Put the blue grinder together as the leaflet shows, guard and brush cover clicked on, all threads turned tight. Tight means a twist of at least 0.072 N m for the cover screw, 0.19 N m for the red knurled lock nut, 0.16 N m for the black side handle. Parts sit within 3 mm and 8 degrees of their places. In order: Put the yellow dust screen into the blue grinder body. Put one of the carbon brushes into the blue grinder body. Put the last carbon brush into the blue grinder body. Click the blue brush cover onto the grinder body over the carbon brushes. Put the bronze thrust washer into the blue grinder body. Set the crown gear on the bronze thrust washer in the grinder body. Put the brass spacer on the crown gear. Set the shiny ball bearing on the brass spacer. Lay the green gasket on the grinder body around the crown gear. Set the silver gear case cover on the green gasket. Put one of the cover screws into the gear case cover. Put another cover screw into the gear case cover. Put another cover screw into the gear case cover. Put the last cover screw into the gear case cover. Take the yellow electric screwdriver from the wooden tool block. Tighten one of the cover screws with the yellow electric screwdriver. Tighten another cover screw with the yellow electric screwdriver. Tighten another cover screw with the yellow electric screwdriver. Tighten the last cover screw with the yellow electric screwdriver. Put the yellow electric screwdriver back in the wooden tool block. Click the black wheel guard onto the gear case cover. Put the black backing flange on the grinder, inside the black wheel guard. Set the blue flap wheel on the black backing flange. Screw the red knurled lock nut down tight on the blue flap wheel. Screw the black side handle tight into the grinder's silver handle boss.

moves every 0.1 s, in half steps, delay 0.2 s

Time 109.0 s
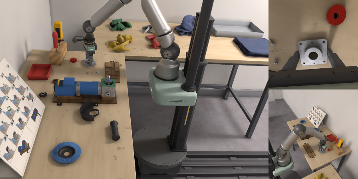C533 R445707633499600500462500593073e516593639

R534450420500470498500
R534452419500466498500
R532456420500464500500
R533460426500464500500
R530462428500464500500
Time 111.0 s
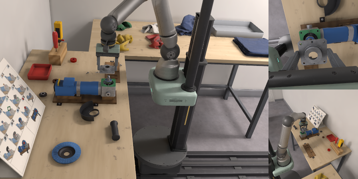C533 R481671549500600500400500493073e535582616

R503504496
hold
hold
R500512500498502500500
R500526502
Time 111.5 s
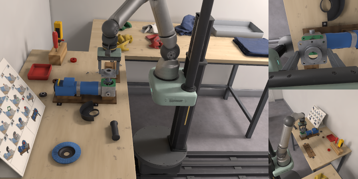C533 R482673546500600500400500492073e532584615

R500532502
R500530500
R500524500
R500518500
R500512498
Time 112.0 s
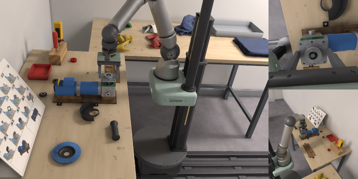C533 R482681546500600499400500493073e530585614

R500510500
R500508500
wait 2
R500504500
R498502500
hold
R500502498
R502502498
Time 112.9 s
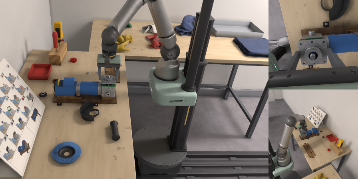C533 R482682546500600499400500492073e529586614

R502502500
R502502502
hold
R500498502
R497498504
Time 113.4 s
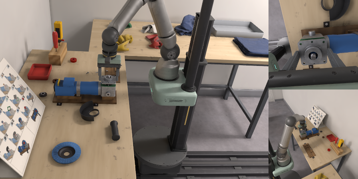C533 R482683546500600499400500492073e529585614

R498500502
hold
R498502500
R500504500
hold
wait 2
